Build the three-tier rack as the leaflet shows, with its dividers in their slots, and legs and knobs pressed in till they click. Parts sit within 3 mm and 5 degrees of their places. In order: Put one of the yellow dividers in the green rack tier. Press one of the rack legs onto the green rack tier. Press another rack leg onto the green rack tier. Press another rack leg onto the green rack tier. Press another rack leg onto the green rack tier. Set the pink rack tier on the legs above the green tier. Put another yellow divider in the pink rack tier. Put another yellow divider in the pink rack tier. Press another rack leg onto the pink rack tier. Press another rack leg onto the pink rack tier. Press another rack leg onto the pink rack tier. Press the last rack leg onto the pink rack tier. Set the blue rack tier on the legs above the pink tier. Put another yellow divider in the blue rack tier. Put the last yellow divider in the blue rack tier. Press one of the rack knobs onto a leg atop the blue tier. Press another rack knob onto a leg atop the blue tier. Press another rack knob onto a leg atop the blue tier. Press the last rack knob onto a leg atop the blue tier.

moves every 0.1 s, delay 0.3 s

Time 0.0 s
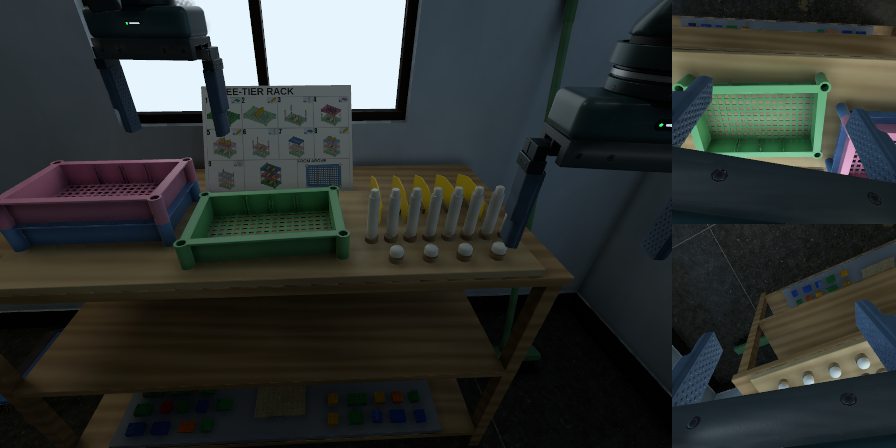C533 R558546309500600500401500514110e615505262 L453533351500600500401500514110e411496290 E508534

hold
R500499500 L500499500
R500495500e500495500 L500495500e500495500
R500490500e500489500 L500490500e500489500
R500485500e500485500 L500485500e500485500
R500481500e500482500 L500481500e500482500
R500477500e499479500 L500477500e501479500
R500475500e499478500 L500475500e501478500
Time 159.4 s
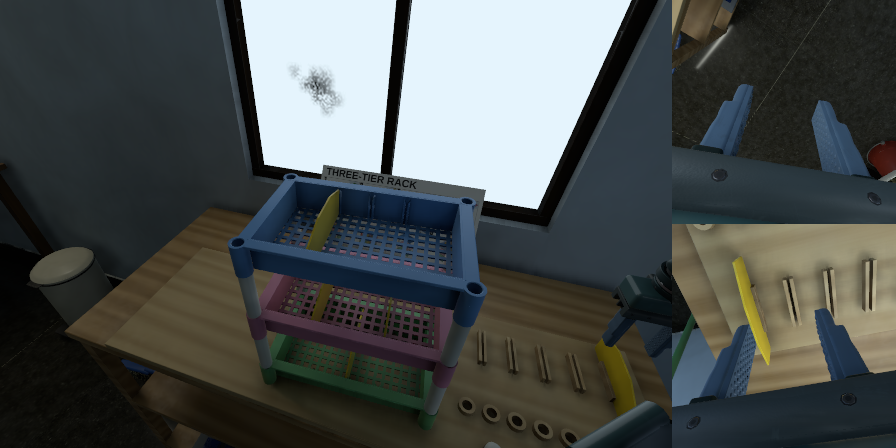C537 R625624324500600500405500531050e631548252 L398572287500600500501500400050e372523216 E478537

hold
R506508501500500500474
R513518502
R518529502500501500500
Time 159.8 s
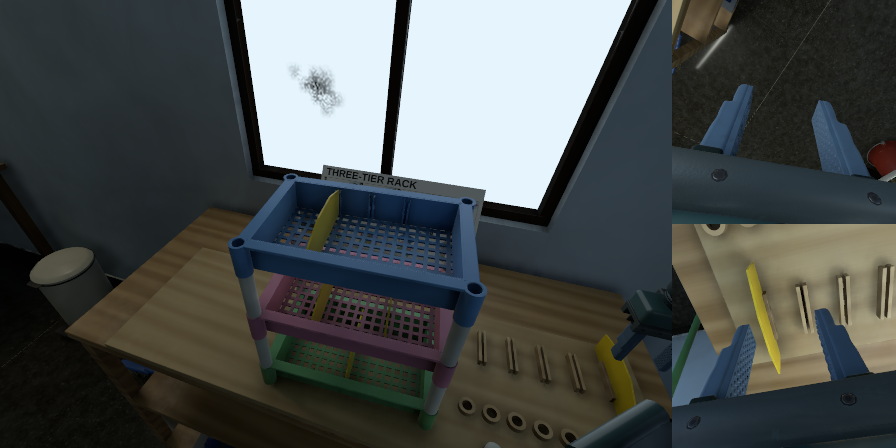C537 R627626322500600500405500531050e631548251 L398572287500600500501500400050e372523216 E478537

R520536502e499506515
R516534502
R510529502
R505527501
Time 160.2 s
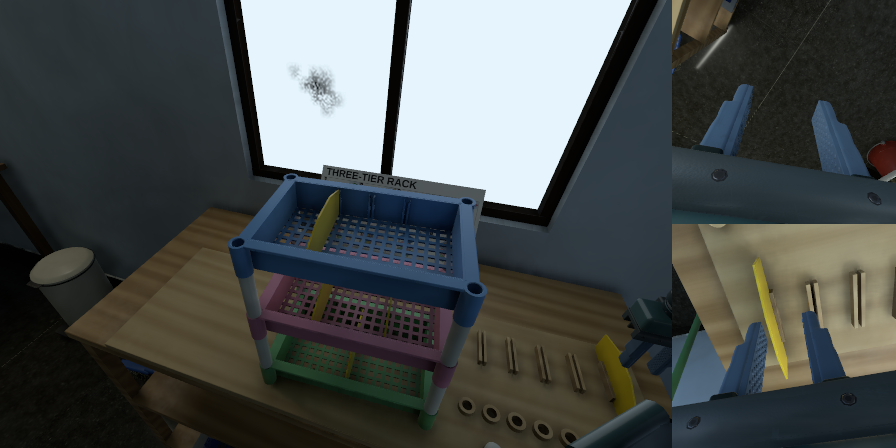C537 R633636323500600499405500532024e631549256 L398573287500600500501500400050e372522216 E478537

R502526500e498494522
R501524500e497492524
R500520499e497495522
R500511500
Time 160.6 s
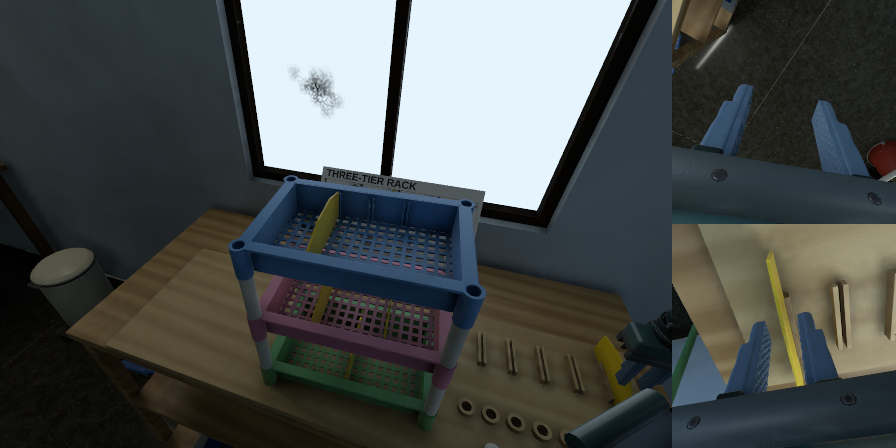C537 R637650323500600500405500532024e630550265 L398574287500600500501500400050e372523216 E478537

hold
hold
R500500500500500500476
hold
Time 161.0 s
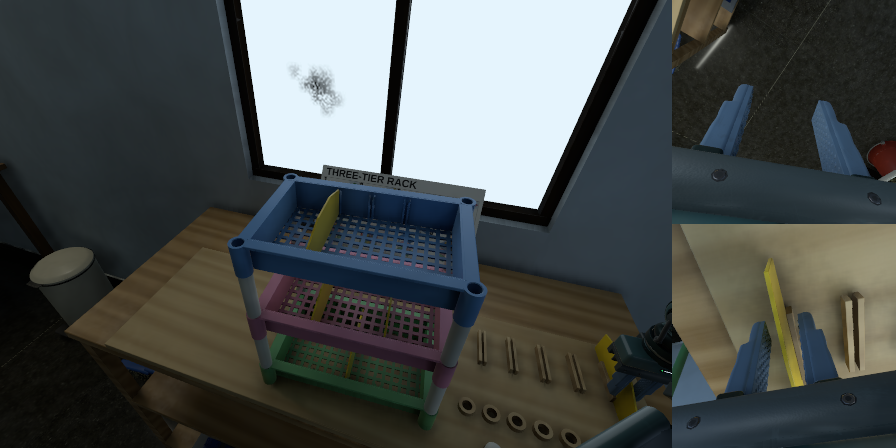C537 R637656323500600500405500532024e629547271 L398572287500600500501500400050e372523216 E478537

hold
hold
hold
hold
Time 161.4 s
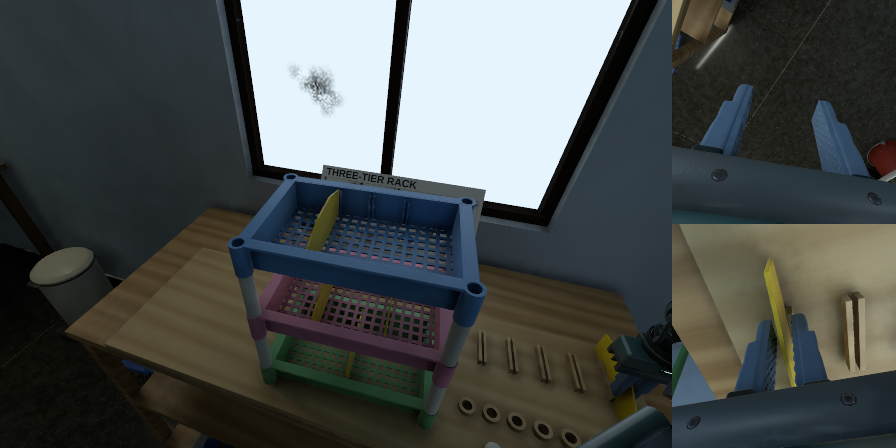C537 R637656323500600500405500532005e629547272 L398572287500600500501500400050e372523216 E478537

R500499500
R500495500
R500489499
R500481499e503493487
R499474500
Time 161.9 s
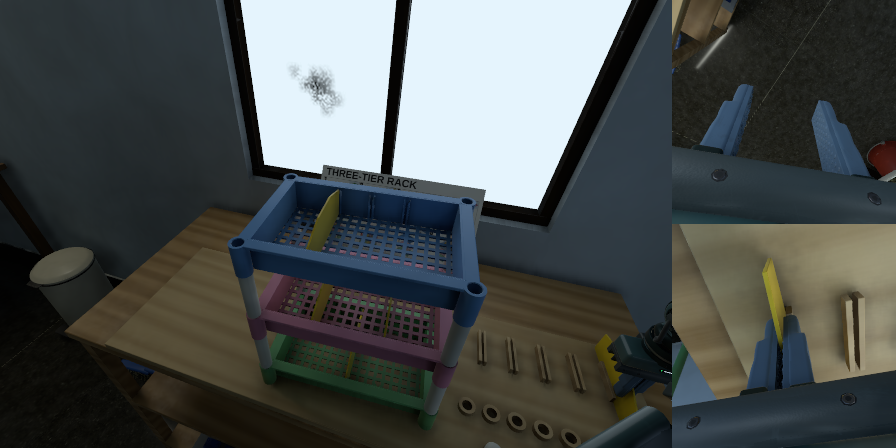C537 R637655323500600500405500532002e629547271 L398572287500600500501500400050e372523216 E478537

R493469503
R486466506
R476464509
R468462512
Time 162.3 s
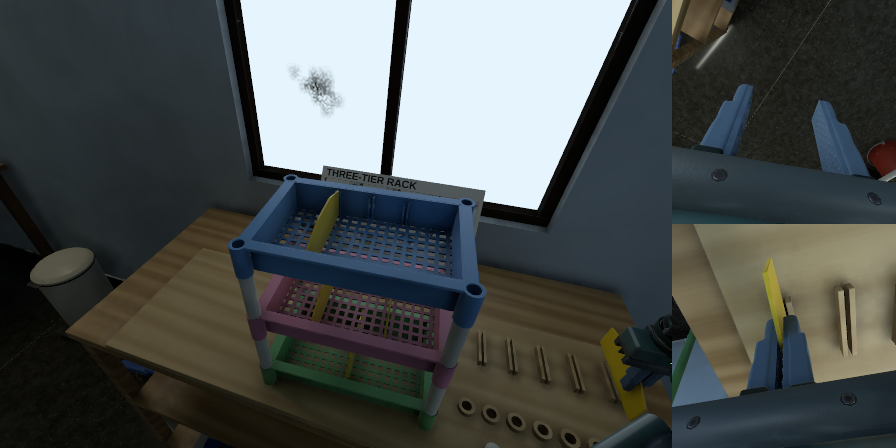C537 R637646323500600500405500532002e630545264 L398573287500600500501500400050e372523216 E478537

R465462513500499500500e501500498
R465462513e501501501
R465462513e500502505
R465462513
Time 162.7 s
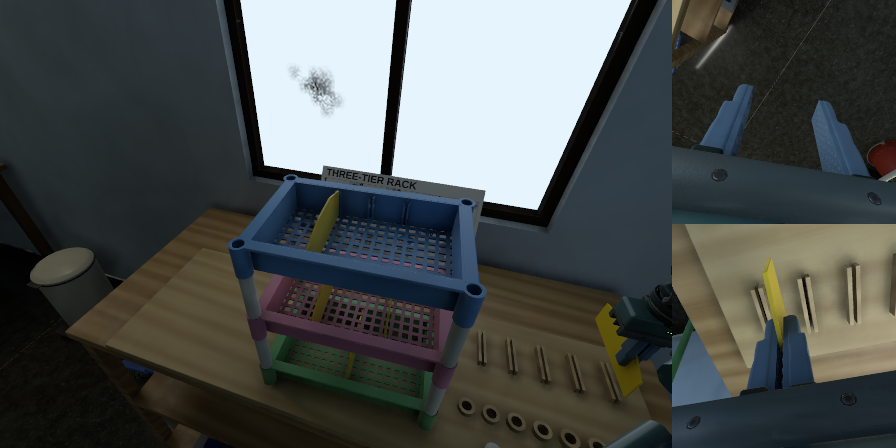C537 R623628329500600500405500532002e631543260 L398573287500600500501500400050e372523216 E478537

R464462512
R463461511499499500500
R464462509
R464461509500499501500
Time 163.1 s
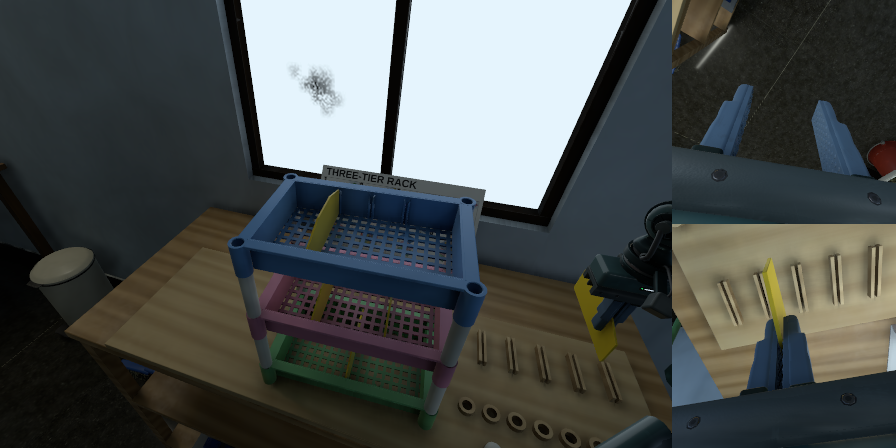C537 R610612334500600500405500531002e630543264 L398572287500600500501500400050e372523216 E478537

R464461508
R464462507
R464462507
R464462507500499500500
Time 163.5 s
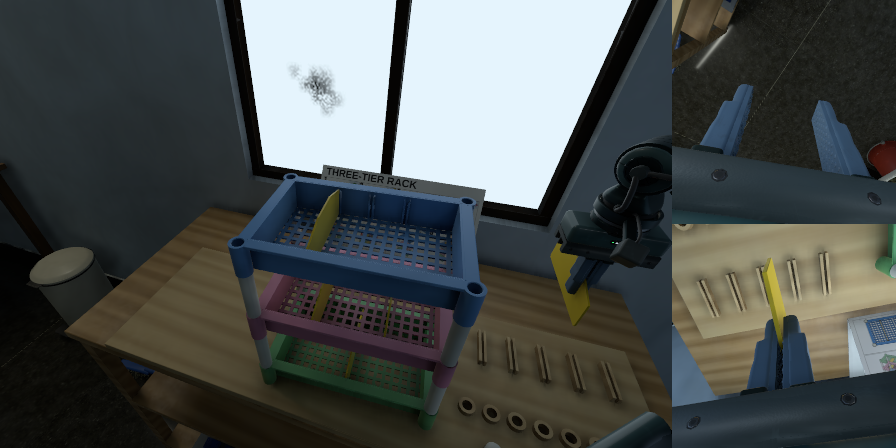C537 R592593339500600500405500530002e628543274 L398572287500600500501500400050e372523216 E478537

R464461507
R464462507
R463463507e479487536 Le500500500
R461465506500499500500e477484534
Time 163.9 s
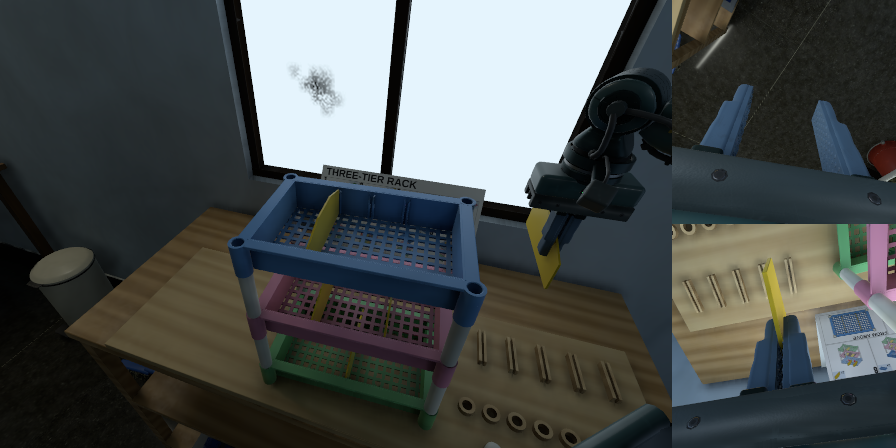C537 R578578341500600500404500529002e623542288 L398572287500600500501500400050e372523216 E478537

R457471503e474483533
R452479499
R449484494500499500500
R450489490e471483524
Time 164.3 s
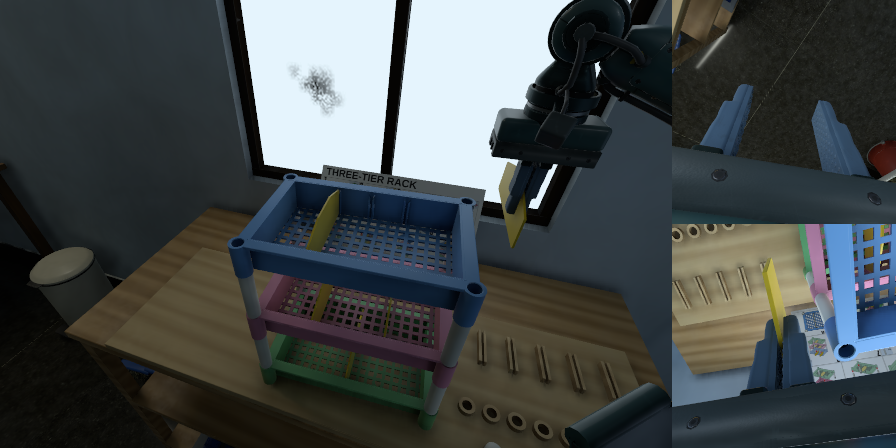C537 R561562344500600500404500529002e613535303 L398572287500600500501500400050e372523216 E478537

R452490486e473475517
R456490485e475478514
R467493487e478487512
R477496491e483493509
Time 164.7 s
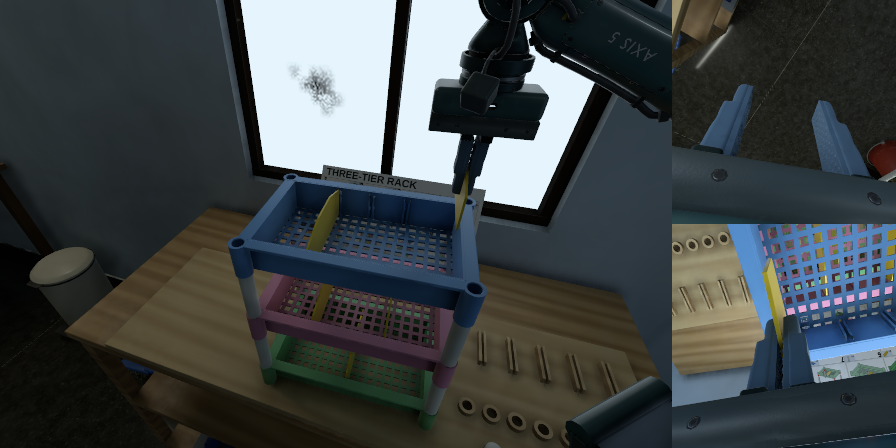C537 R539555341500600500404500528002e600527314 L398573287500600500501500400050e372523216 E478537

R489498496e492496504
R497499499
hold
hold
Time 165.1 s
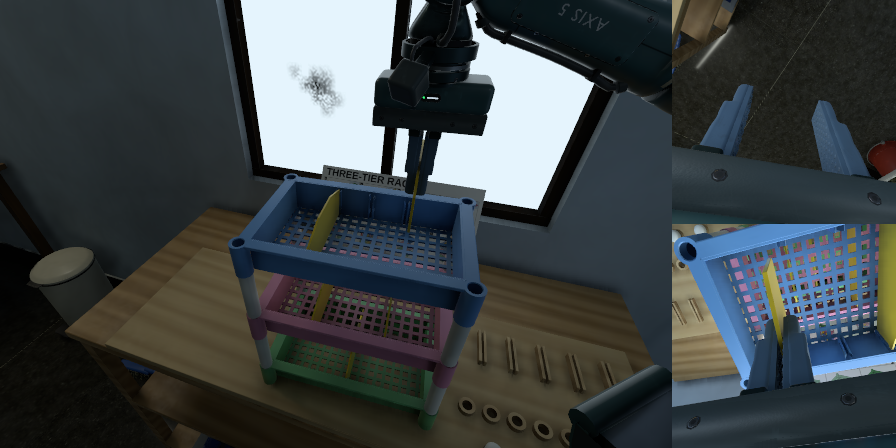C537 R525553336500600500404500528002e593523318 L398572287500600500501500400050e372523216 E478537

R500506501
R499512500500499500500
R499518500
R499522501
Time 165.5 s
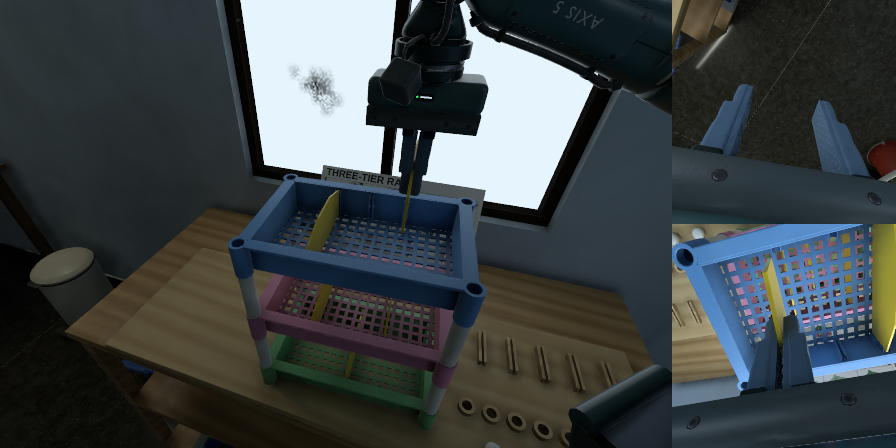C537 R525553336500600500404500528002e593523318 L398573287500600500501500400050e372523216 E478537

R499522501
R500517500
R500513500
R500511500
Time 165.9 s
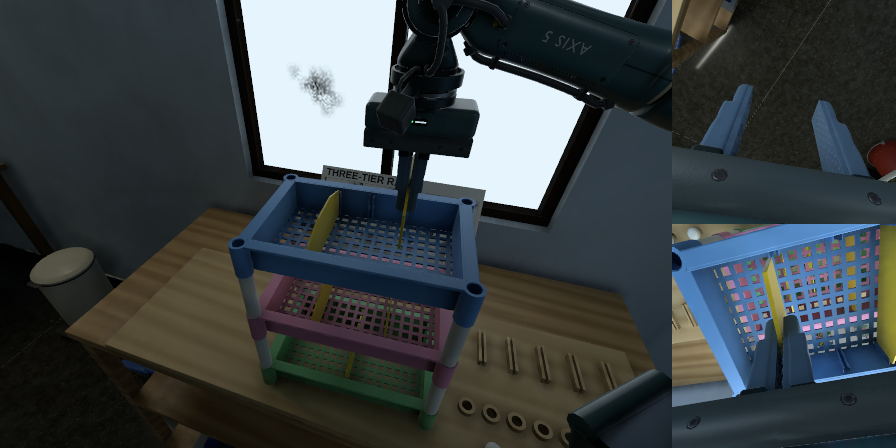C537 R525561337500600500404500527002e594527318 L398573287500600500501500400050e372523216 E478537

R500510500
R500510500
R500511500
R500513500
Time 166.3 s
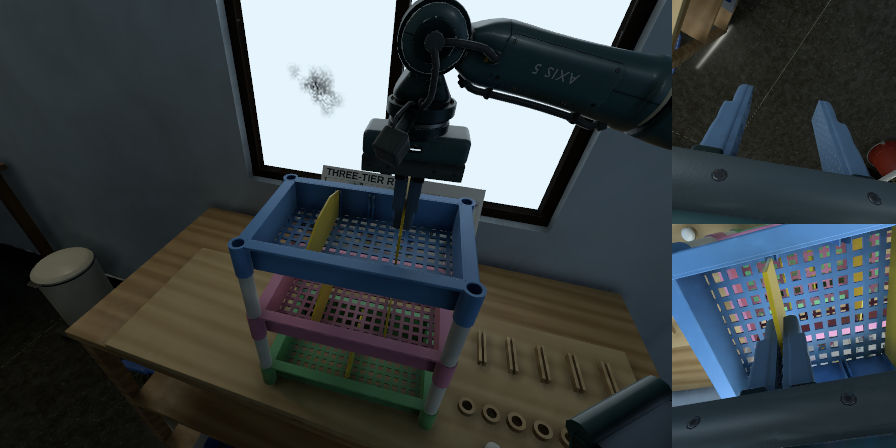C537 R525567337500600500404500527002e595529318 L398573287500600500501500400050e372523216 E478537

R500517500
R500519500
R500517499
R500513500e502502499
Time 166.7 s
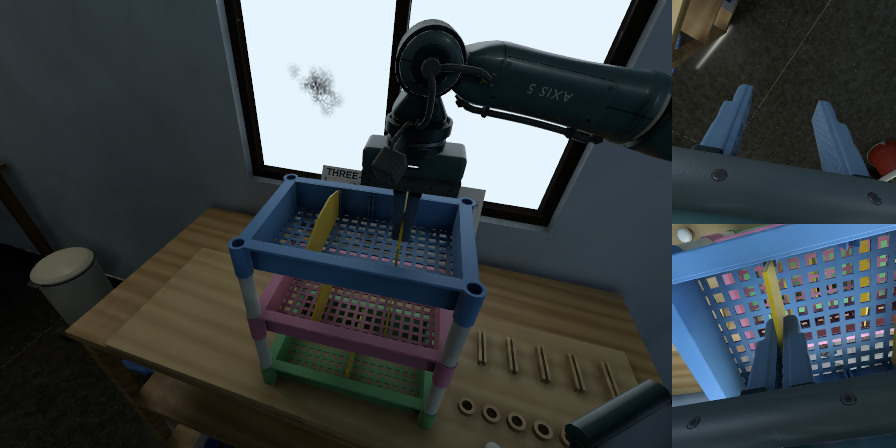C537 R525574337500600500404500527002e596532318 L398573287500600500501500400050e372523216 E478537

R500507500e501499499
hold
hold
hold
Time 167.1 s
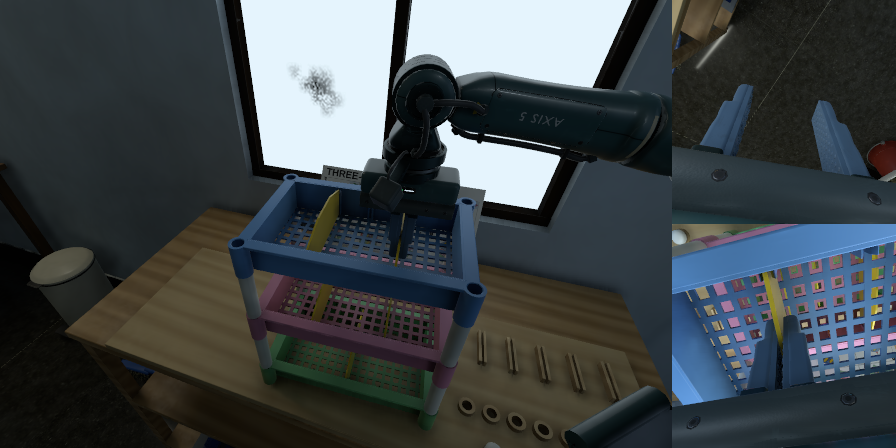C537 R525579337500600500404500527002e596533318 L398573287500600500501500400050e372523216 E478537

R500500500
hold
hold
hold
R500500500500500500514
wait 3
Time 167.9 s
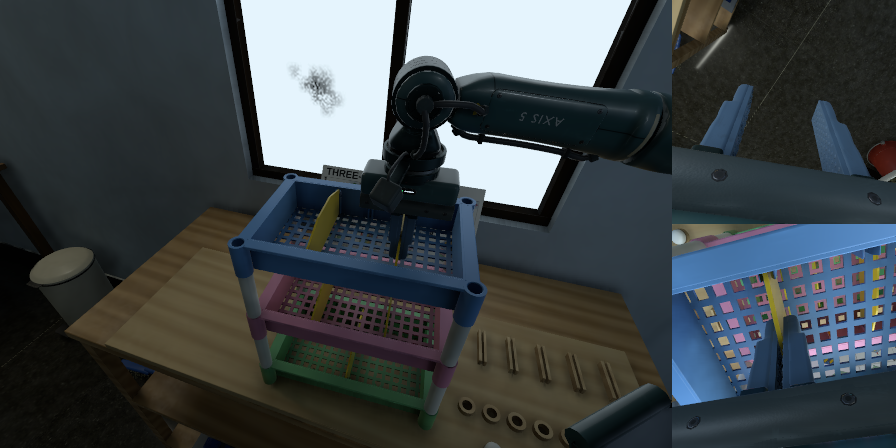C537 R525579337500600500404500527006e596533318 L398572287500600500501500400050e372523216 E478537

hold
R500498500
R500494500
R500489500
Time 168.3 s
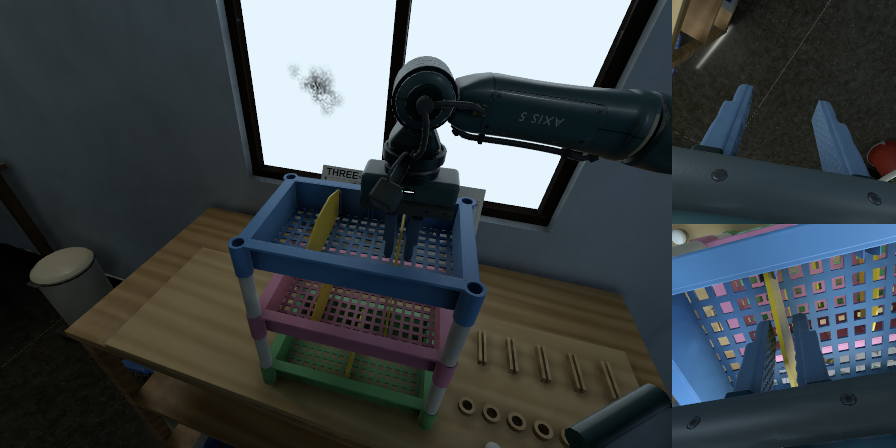C537 R525579337500600500404500527016e596533318 L398572287500600500501500400050e372523216 E478537

R500485500
R500481500
R500478500500500500530
R505479500500501500500
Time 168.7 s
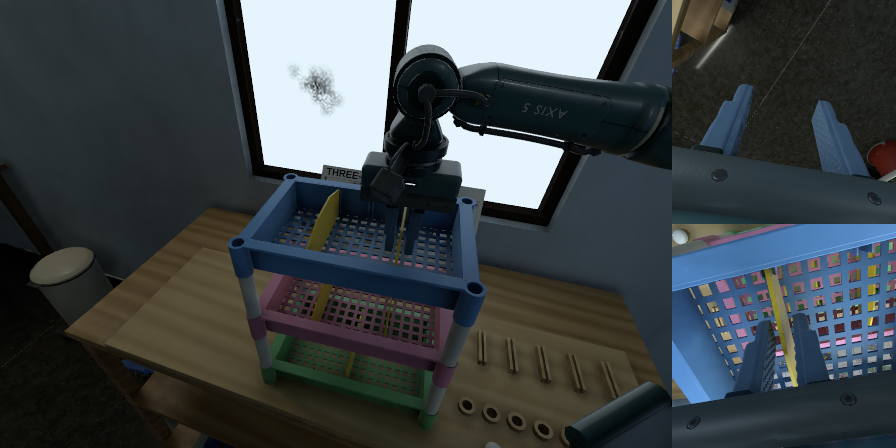C537 R525574337500600500404500527016e596531318 L398572287500600500501500400050e372523216 E478537

R513484499500503500500
R527491499500507500500
R540497497500510500500
R548502493500512500500
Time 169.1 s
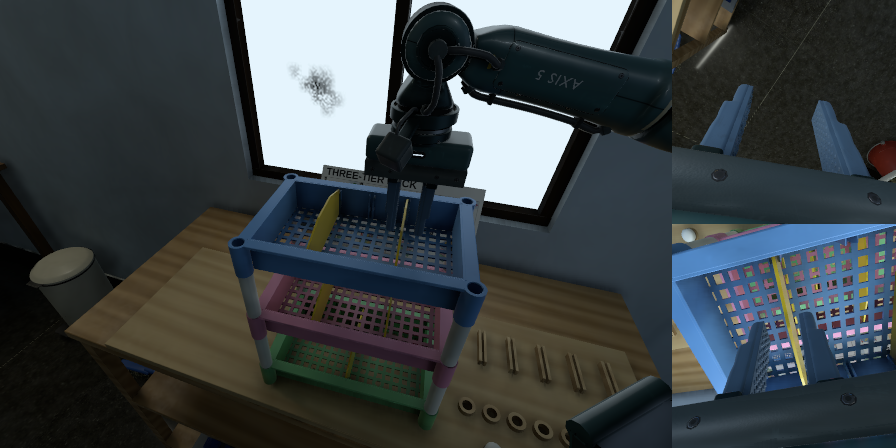C537 R527566336500600500404499529035e597529316 L398572287500600500501500400050e372523216 E478537

R551505489500514499500
R551509487500515499500
R549513485499514500500
R543523485499512500500
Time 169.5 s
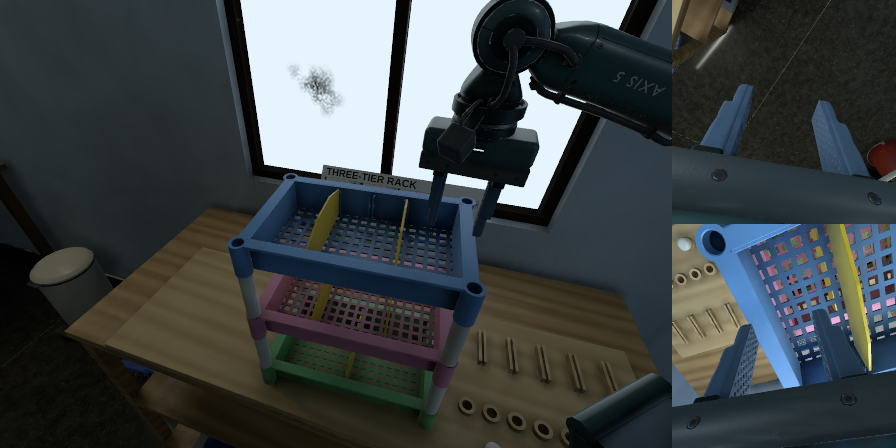C537 R547566333500600500411500546046e612534304 L398572287500600500501500400050e372523216 E478537

R536534485500511500500
R527542486500509500500
R520547487500507499500e512512465
R514549487500506499500e508509471
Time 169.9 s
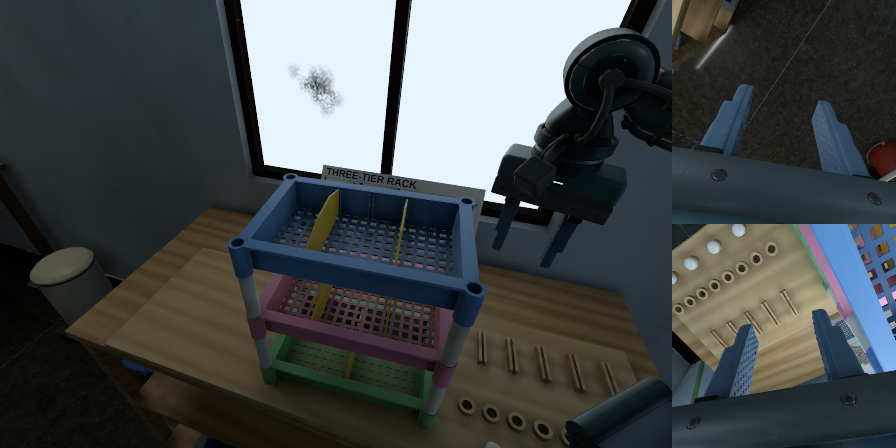C537 R566576327499600500422499562046e625542285 L398572287500600500501500400050e372523216 E478537

R510550486500505500500e506507474
R505550483500505501500e504502479
R501550481500504500500e503500485
R497549481500503500500e501499494
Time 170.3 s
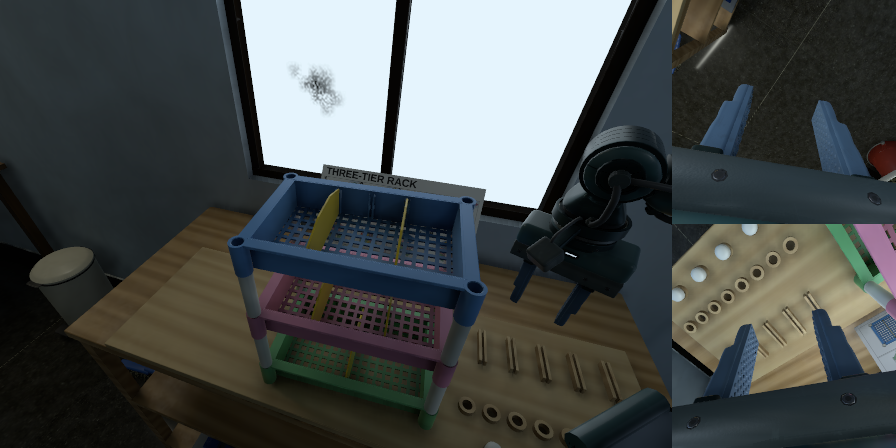C537 R573601320500600500429500570046e629546271 L398572287500600500501500400050e372523216 E478537

R494548480500503501500e499497501
R494548479e498498507
R494549479500502500500
R494546481500503500500
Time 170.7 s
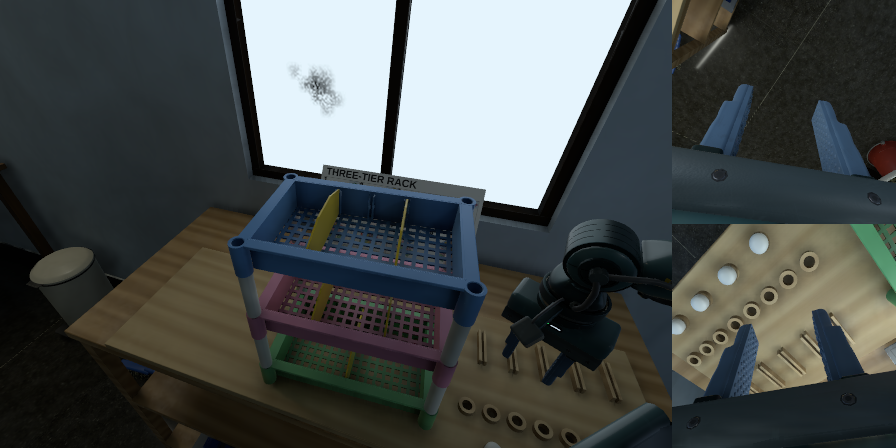C537 R572620312500600500432500573046e630545268 L398572287500600500501500400050e372523216 E478537

R494544482500503500500e492499530
R495535484500502501500e492501528
R496524489e493503520
R498513494500501500500
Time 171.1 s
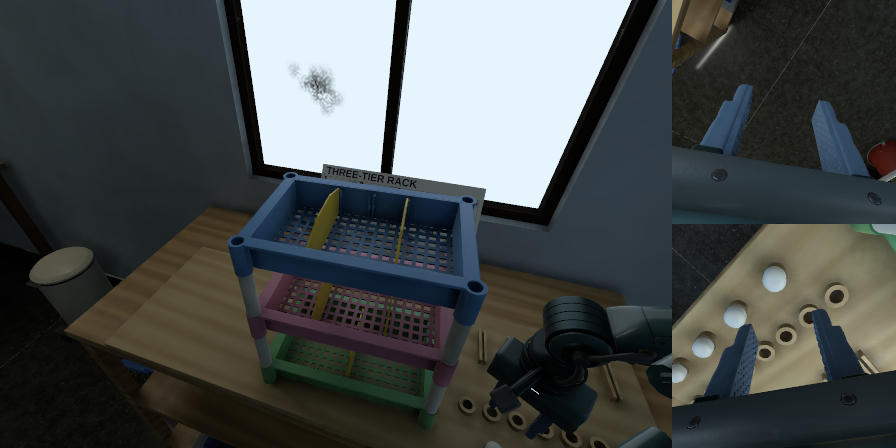C537 R570641303500600500435500576046e627545278 L398572287500600500501500400050e372523216 E478537

hold
R500500500
hold
hold
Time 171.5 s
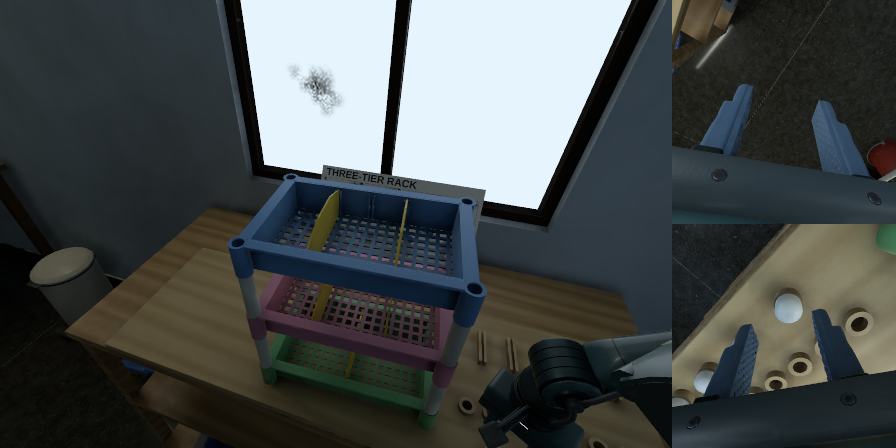C537 R569648300500600500436500577046e625546283 L398573287500600500501500400050e372523216 E478537

R500505501
R500512502
R500517502
R500518502
R500516501
R500513501
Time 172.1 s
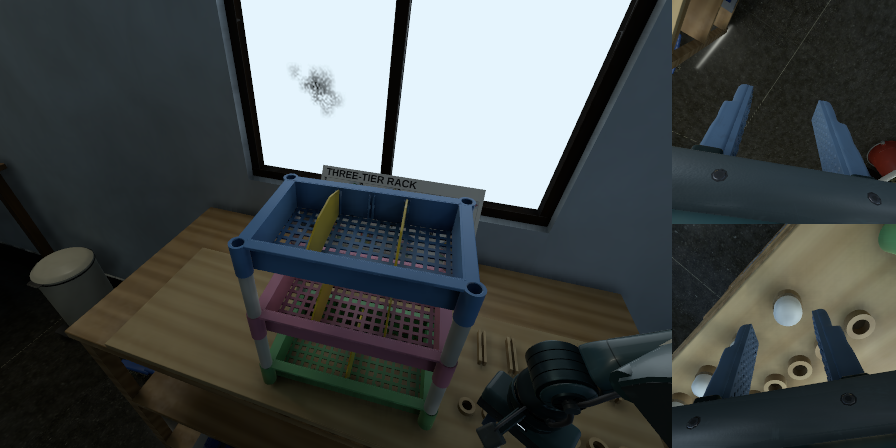C537 R569652301500600500435500576046e623548287 L398572287500600500501500400050e372523216 E478537

R499508500
hold
hold
R500500500500500500460
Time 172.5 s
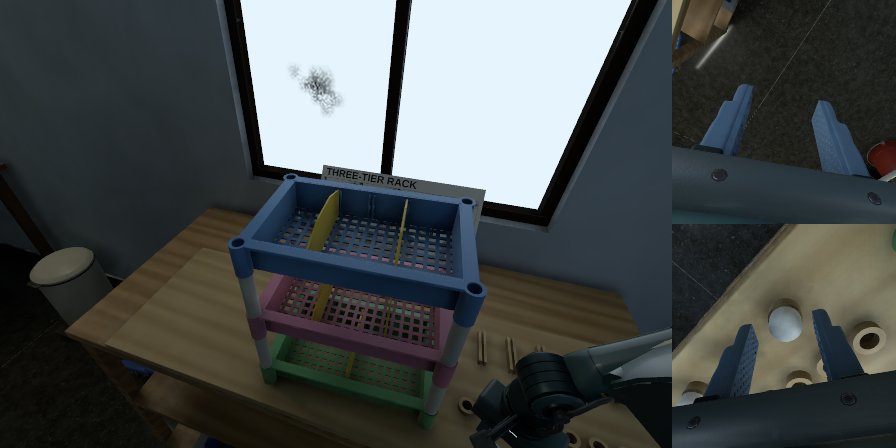C537 R569658301500600500435500576046e621550291 L398572287500600500501500400050e372523216 E478537

R500500500500500500460
R500500500500500500460
R500500500500500500465
hold
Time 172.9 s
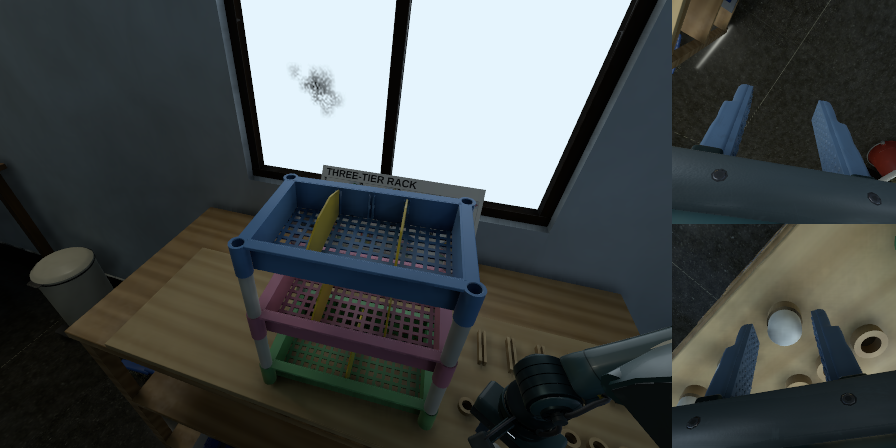C537 R569658301500600500435500576035e621550292 L398572287500600500501500400050e372523216 E478537

hold
hold
R500496500
R500492500
R501485500
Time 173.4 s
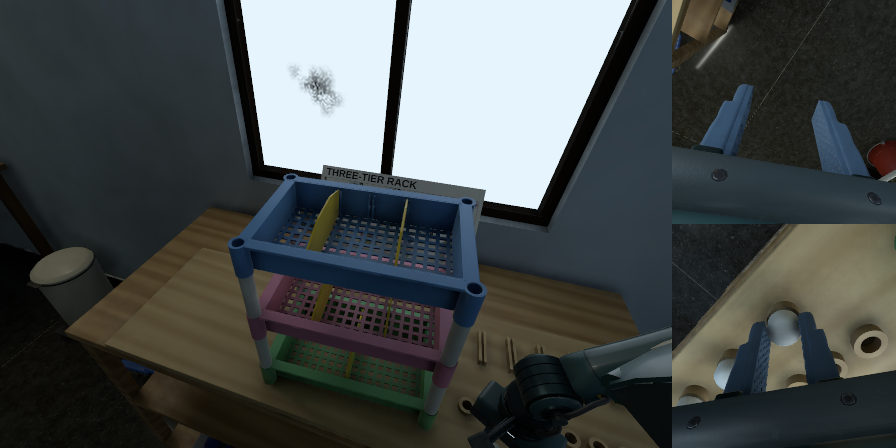C537 R569658301500600500435500576025e621550292 L398572287500600500501500400050e372523216 E478537

R501479501
R501472503
R501466504
R502457508
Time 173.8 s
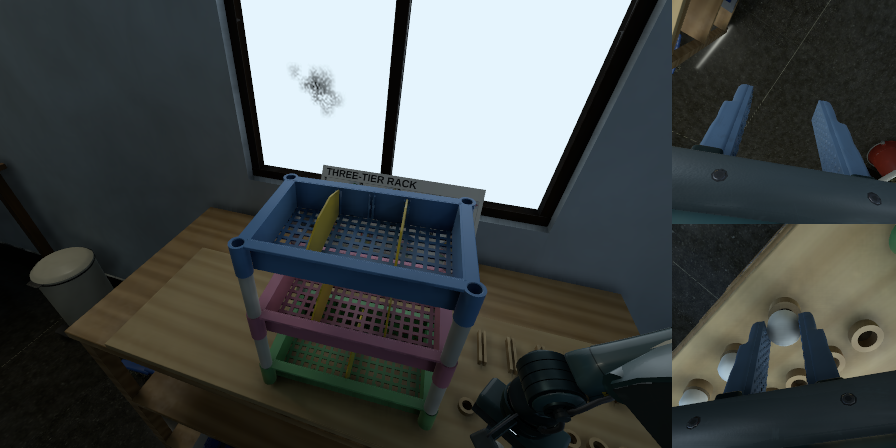C537 R569652301500600500436500576025e624548287 L398572287500600500501500400050e372523216 E478537

R504451512
R504448514
R504447514
R504446515
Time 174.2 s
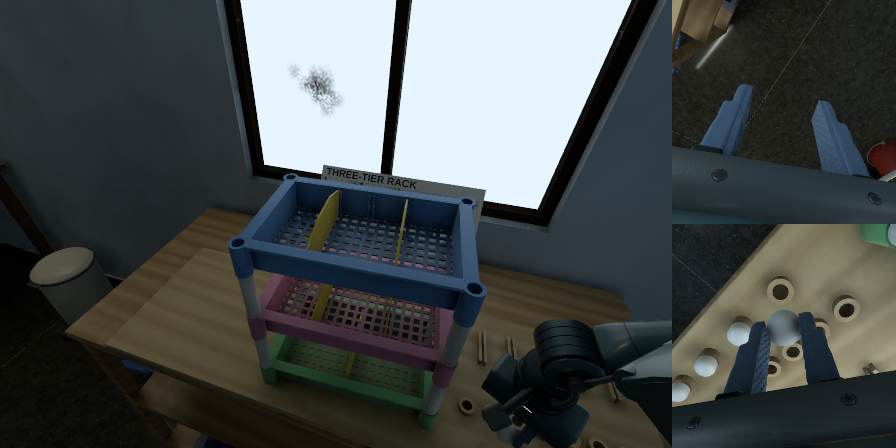C537 R570636304500600500436500577025e628543274 L398572287500600500501500400050e372523216 E478537

R504447515500501499500
R501448517
R498449519500501500500
R494451523500501500500
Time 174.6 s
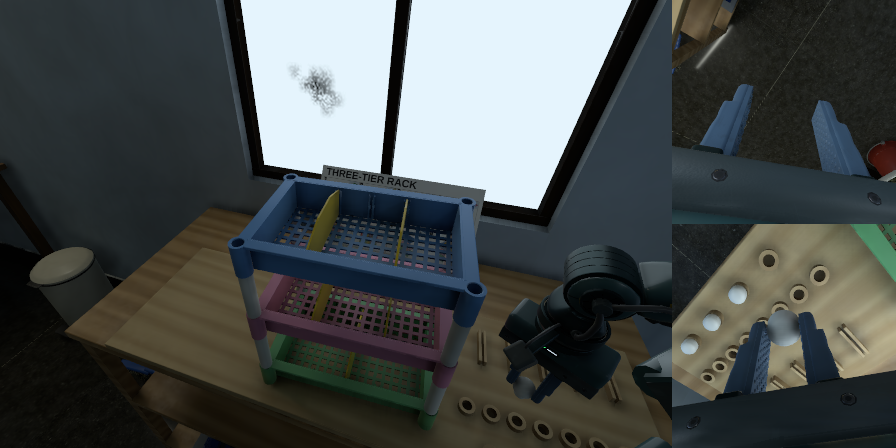C537 R571613310500600500436500577025e630541266 L398572287500600500501500400050e372523216 E478537

R490452526500502500500
R487453527
R485453529500502499500
R482457530500502499500
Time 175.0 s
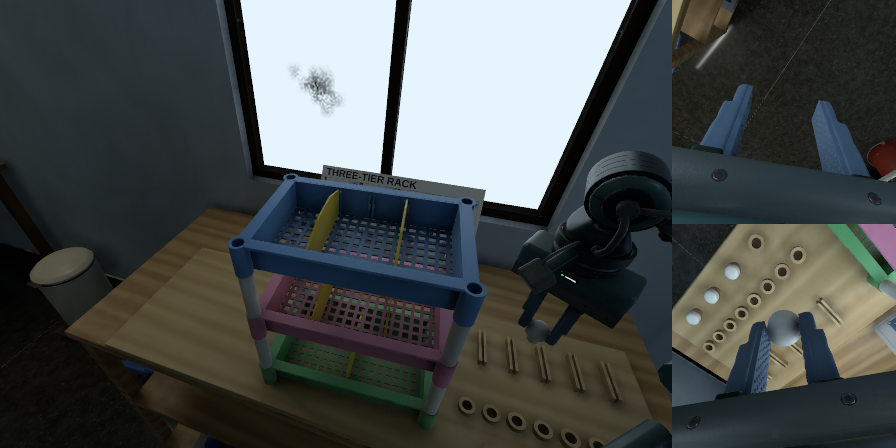C537 R570591319500600500437500578025e628542275 L398572287500600500501500400050e372523216 E478537

R478460531500503500500
R471468532500503500500e471490545
R465476533500503500500e466486544
R459483534501503500500e463486541
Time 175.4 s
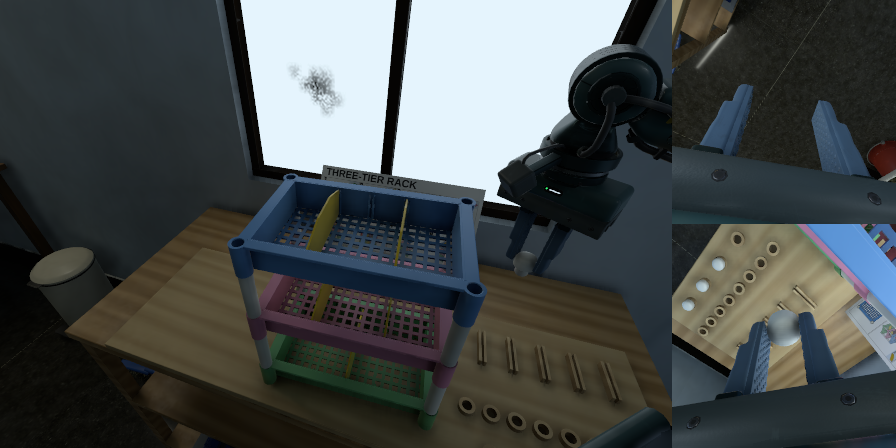C537 R563571332500600500440500580025e619540295 L398572287500600500501500400050e372523216 E478537

R455491532501503500500e461485536
R454496531500503500500e462479529
R453497530501504501500e461481525
R452498528501504501500e456483524
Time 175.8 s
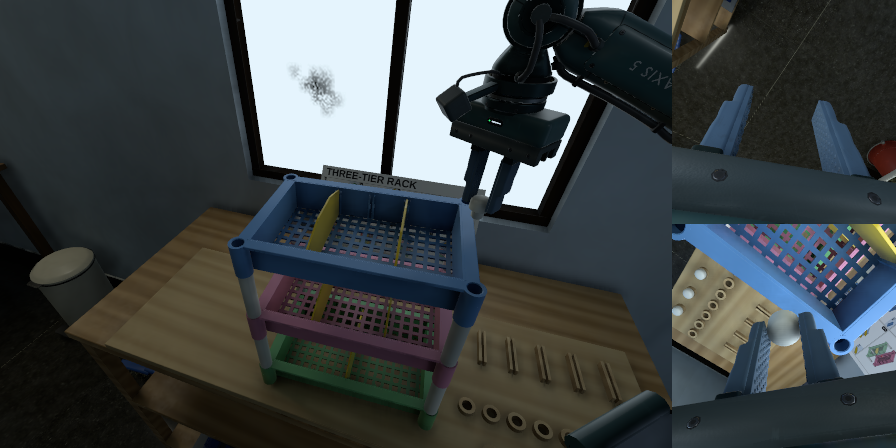C537 R547561346500600499443501582025e603534313 L398572287500600500501500400050e372523216 E478537

R452500527501503500500e455483520
R451501527501503500500e451486518
R450501527501504501500e449490515
R451502526501504501500e446495513
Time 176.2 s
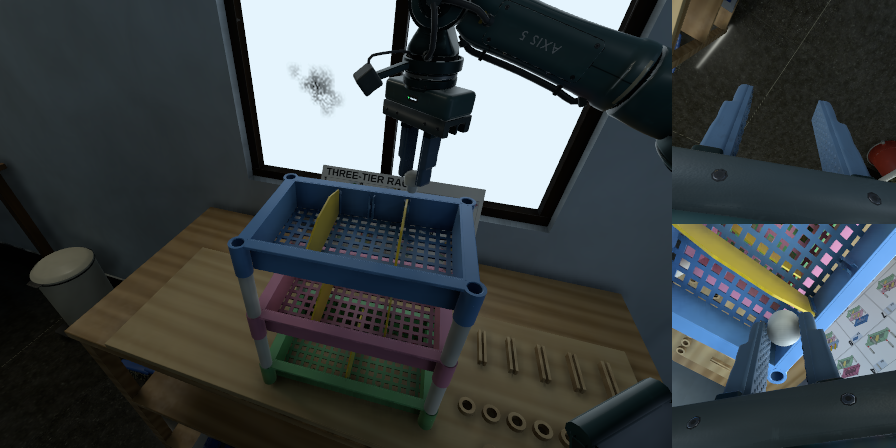C537 R526559359500600499448501585025e584526323 L398572287500600500501500400050e372523216 E478537

R450502526501503500500
R452504524500503500500
R453504522500503501500
R462505517501502501500
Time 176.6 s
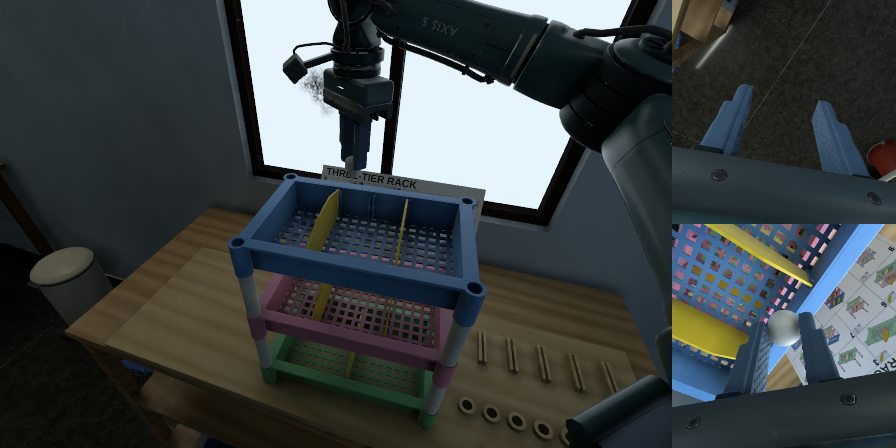C537 R504559370500600500453501588025e560522329 L398572287500600500501500400050e372523216 E478537

R473505512
R486503507501501500500
hold
hold
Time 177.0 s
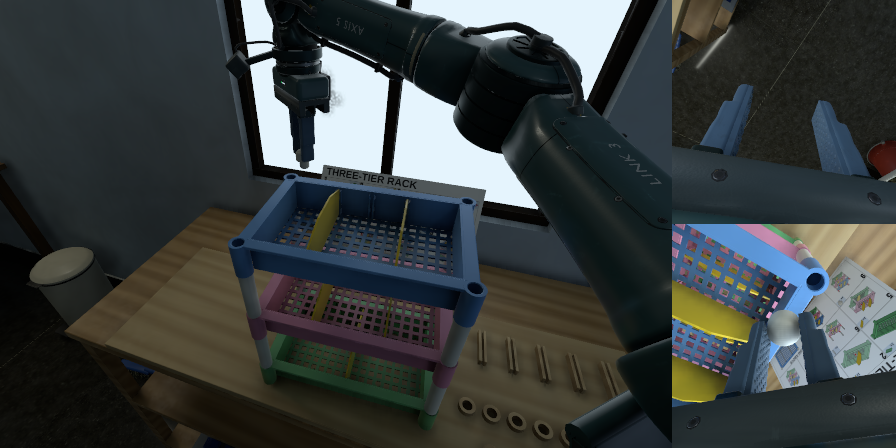C537 R487560378500600499456501590025e537523327 L398572287500600500501500400050e372523216 E478537

hold
R498504503
R497507506
R496510508
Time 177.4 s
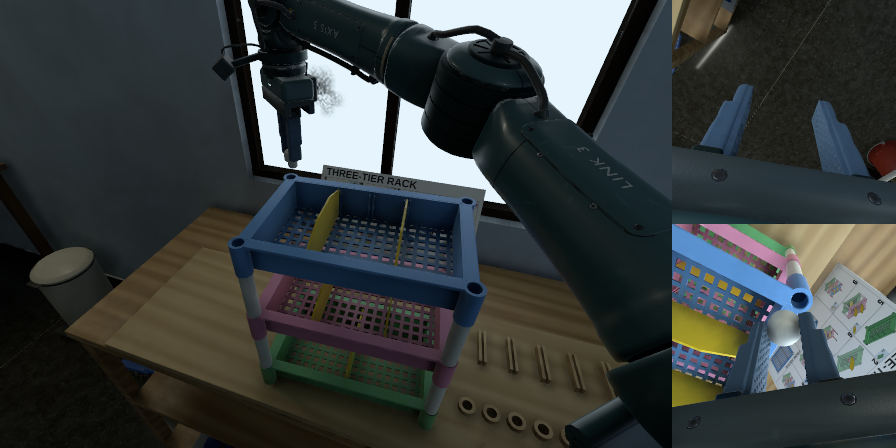C537 R484561379500600500457500590025e534523327 L398572287500600500501500400050e372523216 E478537

R496511508
R497511505
R499511503
R500512501
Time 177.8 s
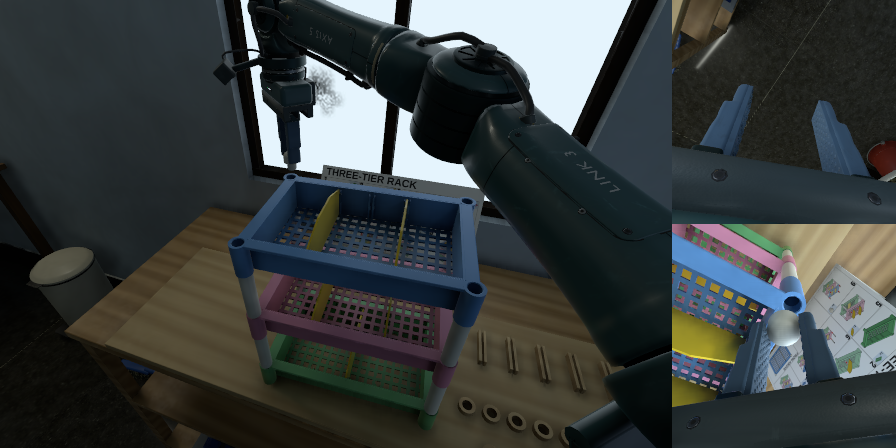C537 R483564382500600500457500590025e529525325 L398572287500600500501500400050e372523216 E478537

R500512500
R500512500
R500512500
R500513500
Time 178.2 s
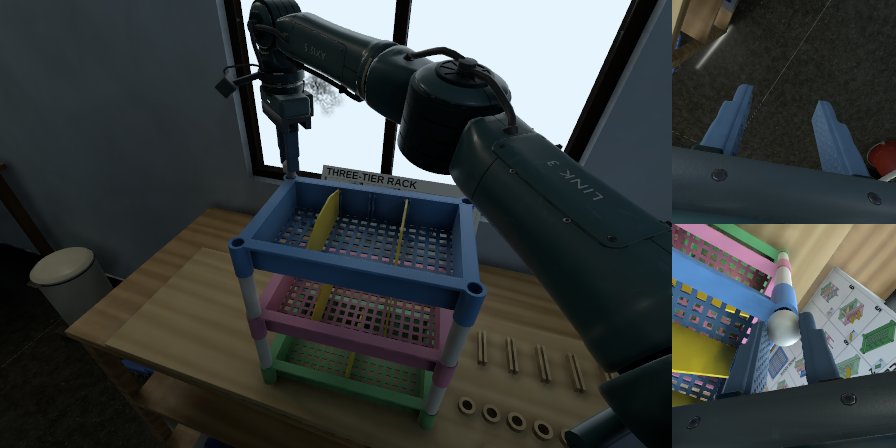C537 R482569383500600500457500590025e529528326 L398572287500600500501500400050e372523216 E478537

R500518500
R500522500
R500525501
R500525501
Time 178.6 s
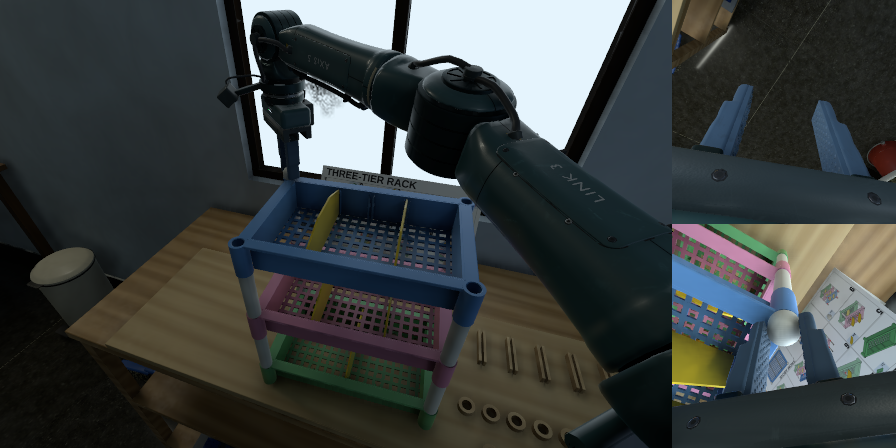C536 R482571384499600502457498590025e531529328 L398572287500600500501500400050e372523216 E478537

hold
hold
hold
R501513500
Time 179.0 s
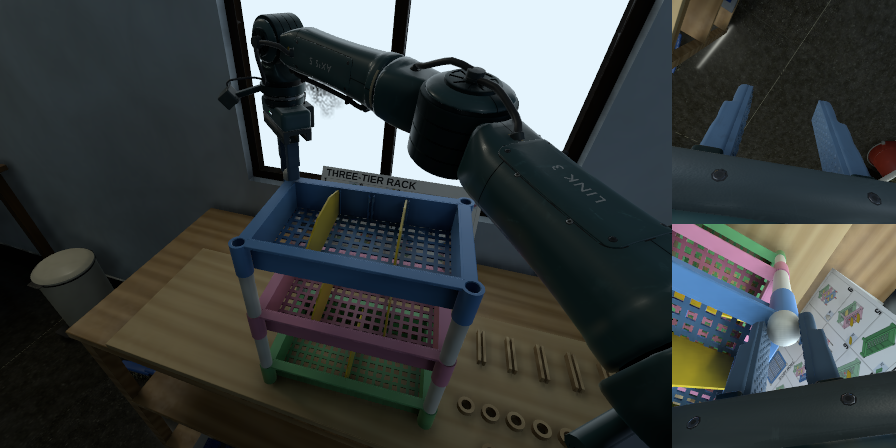C536 R482572384499600502457497590025e531529328 L398572287500600501501501400050e372523217 E478537

R502503500497499498510
R501501500
R501500499
hold
R500498500
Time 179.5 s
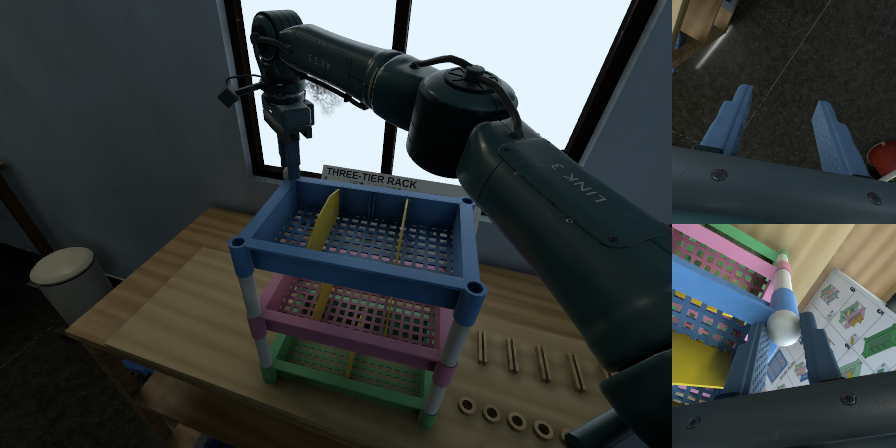C537 R483572383500600500456500590035e531529327 L398572287500600500501500400050e372523215 E478537

R500497501
R500493500
R500488500
R501485499500500500511
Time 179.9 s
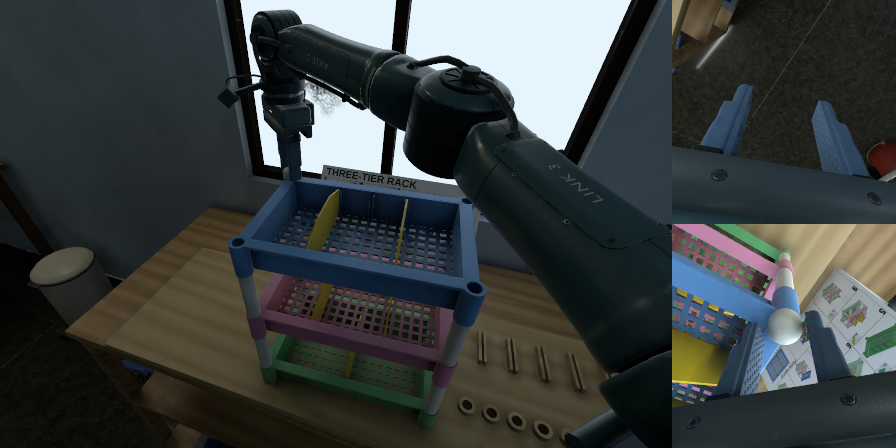C537 R483571383501600500456501590035e530528326 L398572287500600500501500400050e372523216 E478537

R506486497
R514489494
R525494489500499500500
R535499484500498500500
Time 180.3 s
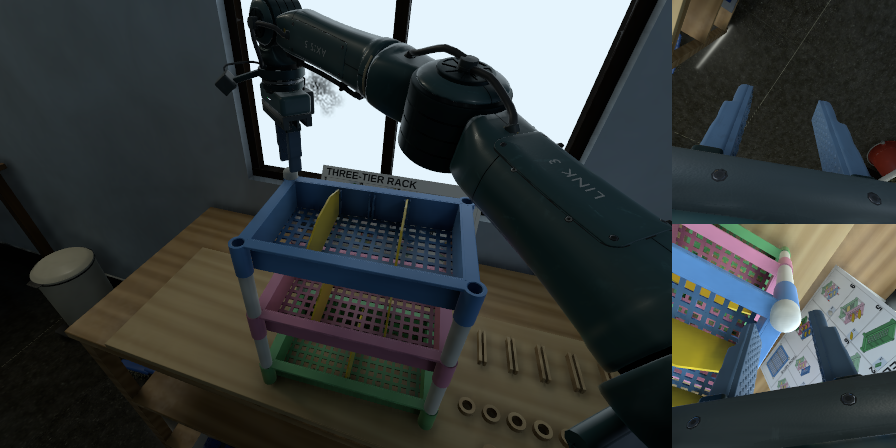C537 R484565382501600500456501590046e530525326 L398572287500600500501500400050e372523216 E478537

R543501480500497501500
R548501478500497501500
R550501477500497500500
R550501477499497500500
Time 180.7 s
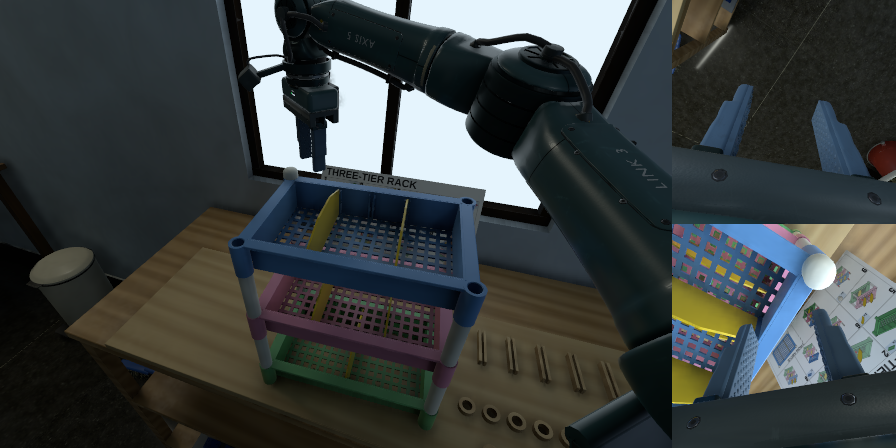C537 R498564376500600500454500589046e554525329 L398572287500600500501500400050e372523216 E478537

R551501476499497500500
R550501476e551504481
R550501475499498499500e548504478
R549502475499497499500e546508475
